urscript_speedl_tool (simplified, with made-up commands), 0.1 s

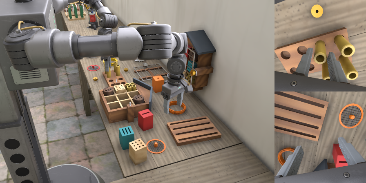R 153 638 875, 0 100 0, -73 0 -68, 74. L -178 704 1364, 0 100 0, 18 0 98, 32. Base. Camera 1585, 0 54 84, 100 0 0

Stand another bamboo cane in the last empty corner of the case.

right: speedl(in_tool([0.000, 0.000, 0.000, 0.00, 0.00, 0.00]), a=5)
right: rq_move(83)
left: speedl(in_tool([0.000, 0.000, 0.000, 0.00, 0.00, 0.00]), a=5)
left: rq_move(251)
set_base([0.000, 0.000, 0.00])
